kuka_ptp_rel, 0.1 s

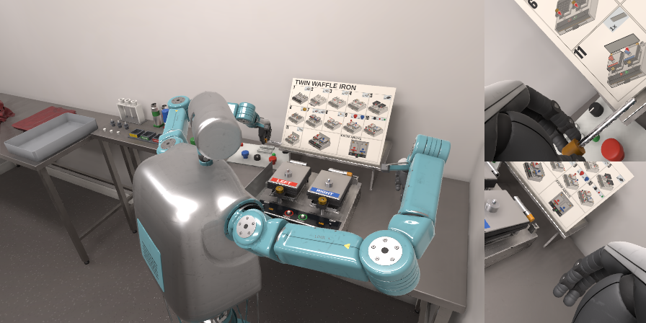R joints 136 71 -105 97 113 -72 -13, 493 -343 292, 0 0 -100, 77 64 0, 34, tips 15 22 125, 23 71 126, 6 71 125. L joints 113 64 -101 121 53 -86 87, 520 329 171, 10 6 -99, -87 -47 -11, 12, tips 15 -33 124, 24 -60 125, 6 -60 125. Torso joints 283. Base. Camera -252 -741 909, 43 72 -54, 82 -56 -9

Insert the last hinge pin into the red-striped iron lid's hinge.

R: PTP_REL {A1 0.81, A2 -0.10, A3 -1.00, A4 -0.06, A5 0.30, A6 0.24, A7 -0.14}
R: GRIP(34.4)
L: PTP_REL {A1 0.55, A2 -3.04, A3 -1.10, A4 2.77, A5 0.36, A6 -2.27, A7 4.99}
L: GRIP(0.2)
